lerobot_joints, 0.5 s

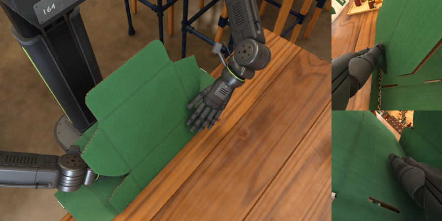R joints 33 55 -74 98 111 -21 -70, 417 -140 743, 11 27 -96, 34 89 30, 26, tips 46 87 62, 23 121 79, 4 131 83, -15 123 80, -34 103 72. L joints 62 38 -83 78 112 -64 -36, 465 102 832, -48 -6 -88, -29 95 9, 24, tips 46 -88 62, 23 -120 82, 4 -129 86, -15 -121 81, -34 -105 70. Torso joints 730. Base. Camera 702 -281 1532, -36 37 -86, 74 67 -2
{"right_j1.pos": 33.4, "right_j2.pos": 55.4, "right_j3.pos": -74.5, "right_j4.pos": 97.7, "right_j5.pos": 111.2, "right_j6.pos": -20.7, "right_j7.pos": -70.3, "right_grip.pos": 33, "right_thumb_x.pos": 46.5, "right_thumb_y.pos": 87.3, "right_thumb_z.pos": 62.1, "right_index_x.pos": 22.9, "right_index_y.pos": 121.5, "right_index_z.pos": 78.6, "right_middle_x.pos": 4.1, "right_middle_y.pos": 130.8, "right_middle_z.pos": 83.0, "right_ring_x.pos": -15.4, "right_ring_y.pos": 123.3, "right_ring_z.pos": 80.2, "right_little_x.pos": -33.7, "right_little_y.pos": 103.1, "right_little_z.pos": 71.8, "left_j1.pos": 62.2, "left_j2.pos": 37.5, "left_j3.pos": -82.9, "left_j4.pos": 77.9, "left_j5.pos": 112.5, "left_j6.pos": -64.1, "left_j7.pos": -35.7, "left_grip.pos": 30, "left_thumb_x.pos": 45.6, "left_thumb_y.pos": -87.9, "left_thumb_z.pos": 61.6, "left_index_x.pos": 22.5, "left_index_y.pos": -120.2, "left_index_z.pos": 81.7, "left_middle_x.pos": 4.0, "left_middle_y.pos": -128.7, "left_middle_z.pos": 85.9, "left_ring_x.pos": -15.1, "left_ring_y.pos": -121.5, "left_ring_z.pos": 81.5, "left_little_x.pos": -33.6, "left_little_y.pos": -104.6, "left_little_z.pos": 70.1, "t1.pos": 729.8, "forward.pos": 0.0, "left.pos": 0.0, "turn_left.pos": 0.0}

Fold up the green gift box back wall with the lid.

{"right_j1.pos": 35.6, "right_j2.pos": 55.0, "right_j3.pos": -77.3, "right_j4.pos": 96.9, "right_j5.pos": 108.2, "right_j6.pos": -20.8, "right_j7.pos": -66.2, "right_grip.pos": 13, "right_thumb_x.pos": 46.5, "right_thumb_y.pos": 87.3, "right_thumb_z.pos": 62.1, "right_index_x.pos": 22.8, "right_index_y.pos": 118.6, "right_index_z.pos": 82.3, "right_middle_x.pos": 0.1, "right_middle_y.pos": 111.5, "right_middle_z.pos": 100.6, "right_ring_x.pos": -13.2, "right_ring_y.pos": 116.9, "right_ring_z.pos": 86.8, "right_little_x.pos": -33.7, "right_little_y.pos": 103.1, "right_little_z.pos": 71.9, "left_j1.pos": 60.6, "left_j2.pos": 37.4, "left_j3.pos": -84.2, "left_j4.pos": 77.3, "left_j5.pos": 110.3, "left_j6.pos": -63.5, "left_j7.pos": -35.2, "left_grip.pos": 32, "left_thumb_x.pos": 48.1, "left_thumb_y.pos": -86.3, "left_thumb_z.pos": 63.6, "left_index_x.pos": 22.6, "left_index_y.pos": -120.2, "left_index_z.pos": 81.7, "left_middle_x.pos": 4.0, "left_middle_y.pos": -128.7, "left_middle_z.pos": 85.9, "left_ring_x.pos": -15.1, "left_ring_y.pos": -121.5, "left_ring_z.pos": 81.5, "left_little_x.pos": -33.6, "left_little_y.pos": -104.6, "left_little_z.pos": 70.1, "t1.pos": 729.1, "forward.pos": 0.0, "left.pos": 0.0, "turn_left.pos": 0.0}
